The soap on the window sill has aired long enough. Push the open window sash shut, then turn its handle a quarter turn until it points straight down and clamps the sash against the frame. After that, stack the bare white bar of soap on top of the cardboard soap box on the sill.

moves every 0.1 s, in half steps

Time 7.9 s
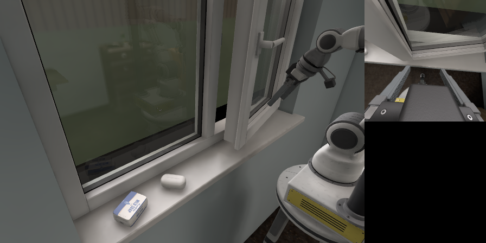C530 R584582429470588536577500563080e656515340

R500500500500500500470
R500490500505496495500
R502474498516490489500
R504458497525484483500
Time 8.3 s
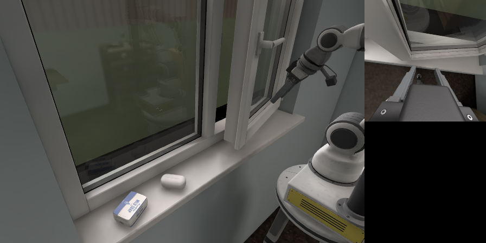C530 R584579429472587540575494566050e657516339

R503452495527482480500
R502450498528482478500
R502450498528482478500
R504450497530482478500
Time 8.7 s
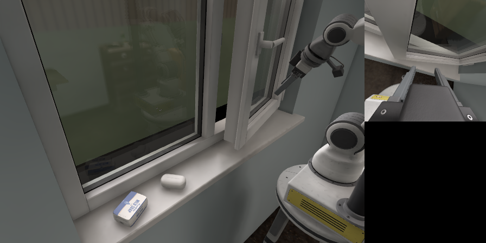C530 R584568428479581555562467571050e659520334

R502452498528482478500
R501450496528482478500
R501448496528482478500
R501450496528482478500
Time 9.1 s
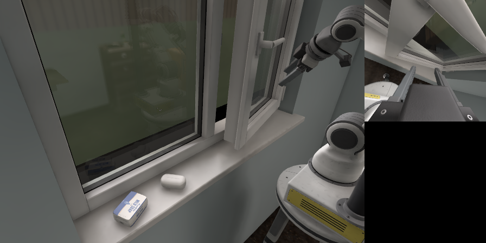C530 R585557427483571569546444569050e661524331

R499448496528480478500
R499448496528480478500
R501448496528482478500
R499448496528482478500
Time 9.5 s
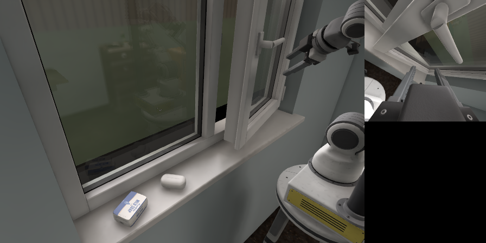C530 R585547426483558580526425561050e665527330

R499448496529482480500
R499448496529482480500
R499448494530482478500
R497450496530480478500
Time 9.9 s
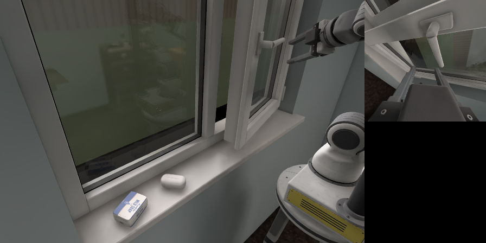C530 R585536425480543588507411545050e669531329

R496452501528482478500
R493462514528482478500
R485474527528482478500
R483490546527482480500
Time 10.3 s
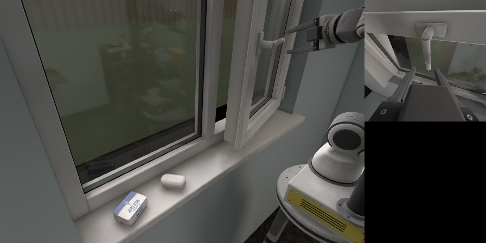C530 R583529428474531592490405529050e672532331

R479502561524484485500
R481510557516490489500
R484510544
R491506526
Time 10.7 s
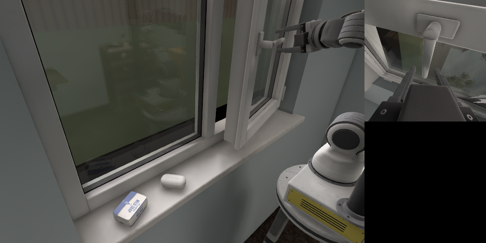C530 R579530440469522593479404517050e668528331

R495504515
R500502508
hold
R500500500
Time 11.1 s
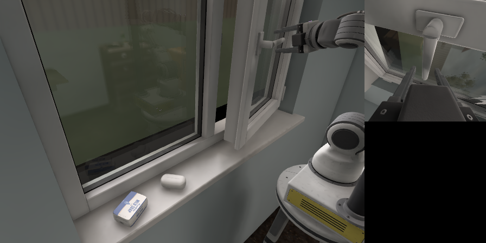C530 R578531441469522593480403517050e666527331

hold
hold
R500500500500500500460
R500500500500500500460
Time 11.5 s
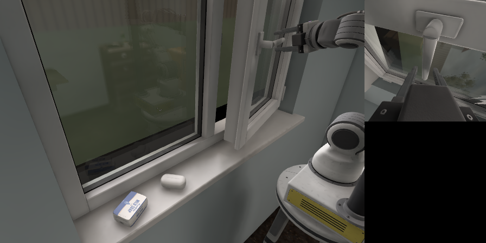C530 R578531441469522593480403517034e666527331

R500500500500500500460
R500500500500500500473
hold
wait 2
Re513496516
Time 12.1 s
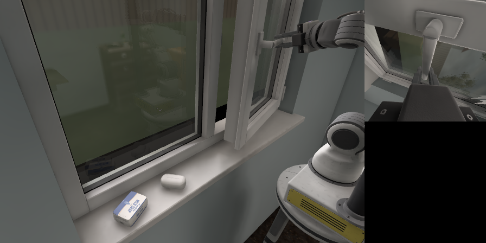C530 R578531441469522593480403517016e666527331

Re525492534
Re533490544
Re532488551
R498500500500500502500e528488548
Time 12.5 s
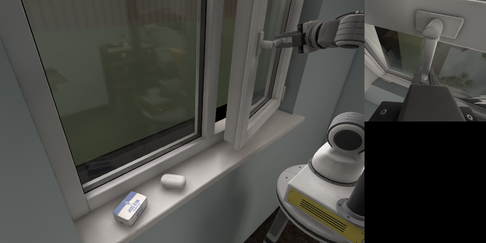C530 R578531441470522593480403516016e671525339

R486500511505504507500e490478520
R470498522511510512500e440466485
R454498536516516517500e398454469
R451496542518518519500
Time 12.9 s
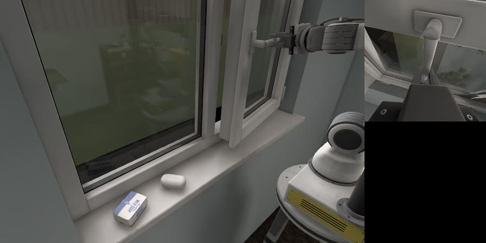C530 R573530445475514596487401511016e662518339

R455498541518518521500
R461498538518516517500
R469500531513510512500
R476502525505506505500
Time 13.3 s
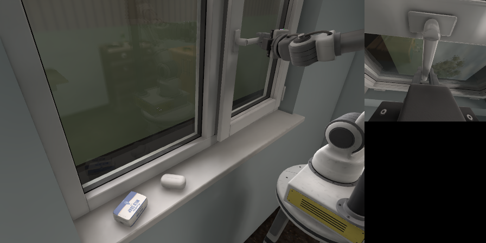C530 R565530453485501599500400500017e642509341

R482502520
R485504517498502500500
R488522511490500510500
R487544509480500524500
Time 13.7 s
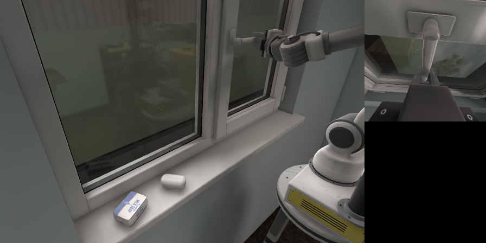C530 R563530455487500599501400500017e638506345

R483564505470498532500
R480574500466498535500
R475572497466496533500
R472566493467496531500
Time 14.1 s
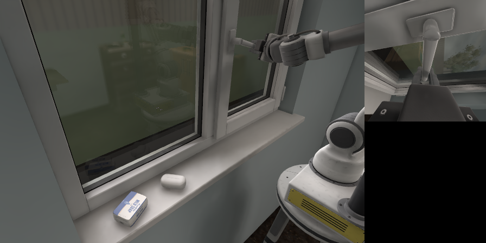C530 R562538454486514598527405517017e639505347

R469562490467496529500
R467558486469496529500
R464556485469494529500
R462552481469494529500
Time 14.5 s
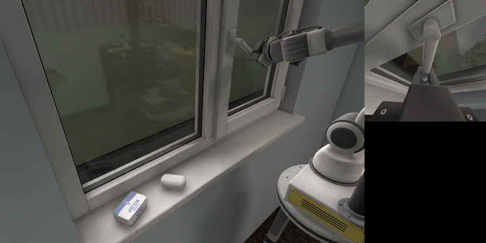C530 R559545452481529594547419534017e641505349

R459548479469494529500
R457546476469494529500
R452542473469494531500
R449540471469494531500
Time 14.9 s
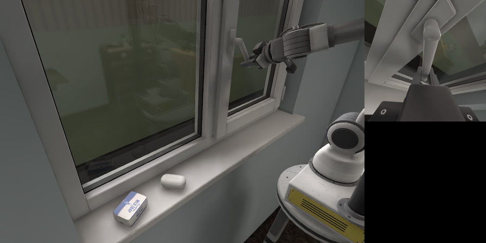C530 R555550449474539588561436547016e643505350

R447536468471494530500
R442532465472494532500
R439528461472494532500
R437522459473494530500
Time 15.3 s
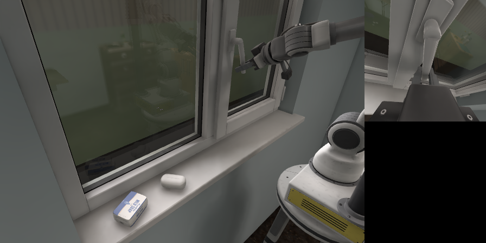C530 R549555443462549578575467557017e645505352

R435516458473492530500
R432512456475492529500
R432506456478492525500
R435502460485492519500
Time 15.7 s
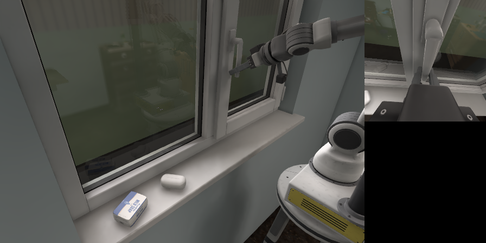C530 R543556438451553569580495560017e646505354

R462500481494492509500
R483500495499490504500
R488502500
hold
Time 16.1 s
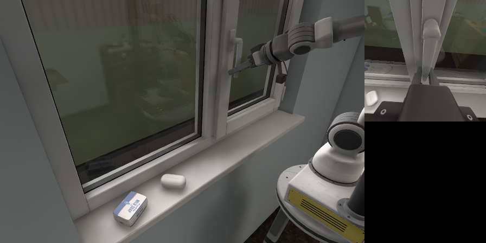C530 R542556438447553566578500562017e648505355

hold
R503494483497494496540
R519488462495490493540
R539484437491486485540
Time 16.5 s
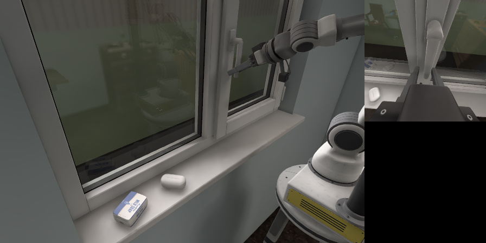C530 R543555434447556564576499565039e653506357

R538492423488482482540
R502520426486478478526
R465550436485478476500
R436570445487480476500
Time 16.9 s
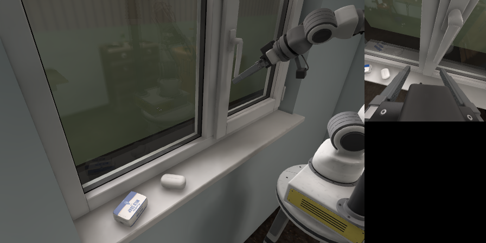C530 R545558420447568551566495575080e660507364

R427576449488482478500
R428574453488482480500
R428574453486482480500
R427576451486480480500
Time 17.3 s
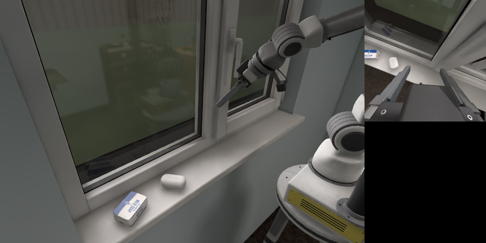C530 R530574410453580538555492583080e641499373

R428574455488480482500
R428574453488480482500
R428574453488482480500
R430574453486482480500
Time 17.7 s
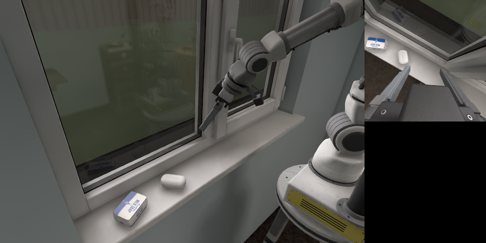C530 R515589400461589526543493590080e617497381

R430572453486482480500
R430574453486482480500
R428574455488482480500
R432570456488482482500
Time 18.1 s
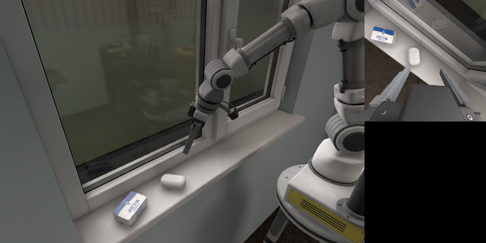C530 R503602392471595514532495595080e593501388

R435566458489482484500
R449552467491486487500
R465536478494490491500
R481520485495494495500
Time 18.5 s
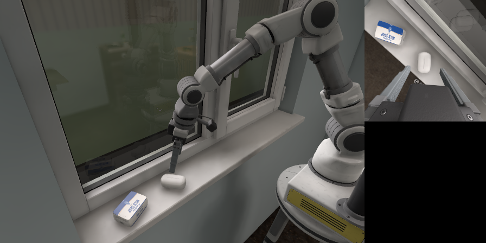C530 R491615384481598505521499598080e575510392

R491510494
hold
R500500500500500500500
R500500500
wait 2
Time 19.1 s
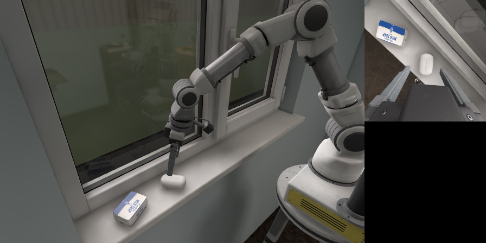C530 R489616383483598503519500598080e573511393

R503522504500502500500
R503544505500504500500
R503560505500504500500
R501558504500504500500
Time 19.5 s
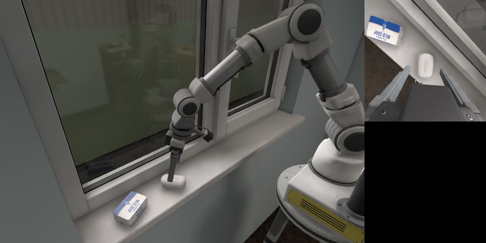C530 R489625384483598503521500598080e570513393

R499556504
R496550503
R496538501
R498530500
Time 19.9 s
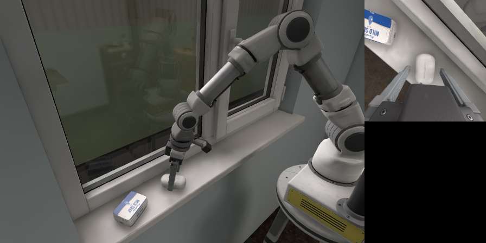C530 R489635384483599504522500598080e565517393

R498518500
R500512500
hold
hold
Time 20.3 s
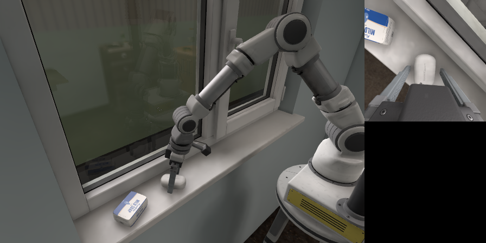C530 R489637384483599504522500598080e563519393

hold
R498500500500500500460
R498500500500500500460
R500500500500500500460
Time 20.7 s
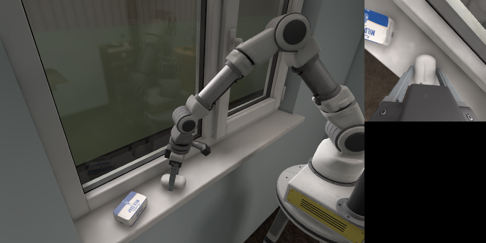C530 R488637384483599504522500598056e563519393

R500500500500500500460
R500500500500500500490
R500500500500500500490
R500496500500500500490
R500474500500500500490
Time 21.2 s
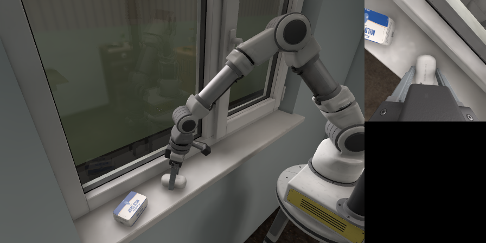C530 R489636384483599504522500598053e563519393

R498448498
R492430491500490500500
R483430485500478500500
R475452478500468500500
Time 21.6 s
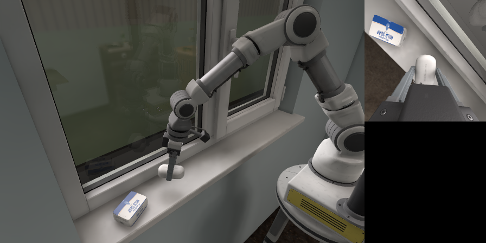C530 R486623382483598502512500599053e568515393

R468474474500462500500
R468490470500460500500
R466496470500460500500
R466498470500460502500
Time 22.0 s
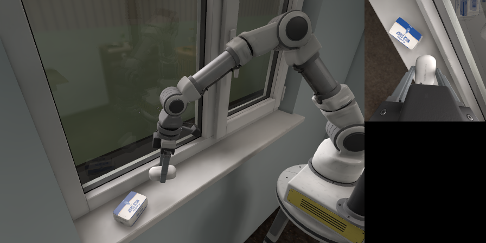C530 R479621376483599497484500599053e565518395

R468500470500460500500
R468498472500460500500
R468498472498460500500
R468500472498460502500
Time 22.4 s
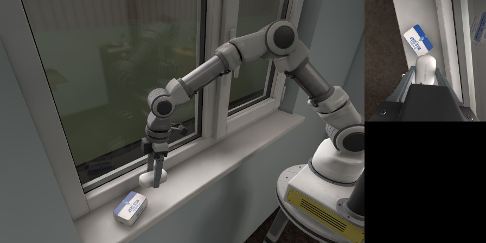C530 R473621370485598492456500590053e559524397

R468500472500460502500
R468498470500460500500
R468498470500460500500
R468498470500460500500
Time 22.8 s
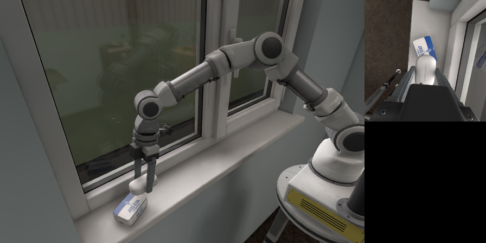C530 R466621364487598488432500574053e552531398

R469500469500460500500
R470500471500460502500
R470498473500460502500
R473498475500464500500
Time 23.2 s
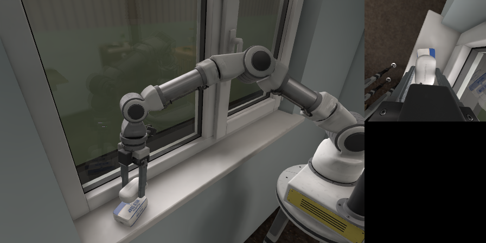C530 R461620359490598486416500555053e546539395

R478500480500472500500
R485500487500482500500
hold
hold
